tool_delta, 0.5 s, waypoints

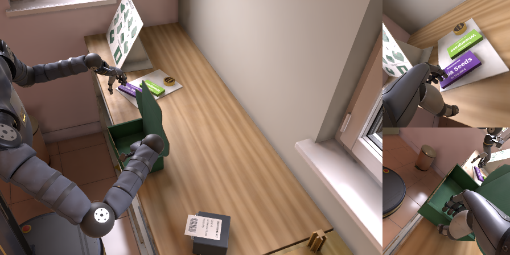R -159 1058 910, 0 100 0, -51 0 86, 30, tips 15 25 124, 21 69 126, 4 69 125, -12 70 122, -27 72 109. L -316 1072 1406, 0 100 0, -57 0 -82, 70, tips 15 -4 125, 21 -90 125, 4 -90 125, -12 -90 122, -27 -91 108. Base. Camera 1945, 3 69 73, 100 -4 0

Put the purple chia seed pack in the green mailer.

R499500501500500500484t500508500i500489500m500491500r500490500l500491500 L500500501500500500501t500500500i500500500r500500500l500500500 B500500500
